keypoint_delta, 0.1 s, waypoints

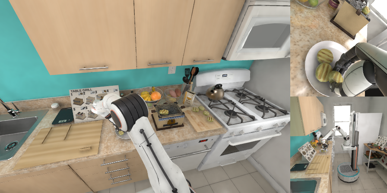R -186 721 553, -10 100 -2, 98 10 15, 27, tips 21 39 177, 34 87 178, 10 89 179, -14 58 89, -31 56 81. Base. Camera 760, 0 58 81, 100 0 0

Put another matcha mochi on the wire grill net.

R504470501515501501486498497t500504499i500498499m500498499r501500501l500500500 B500500500
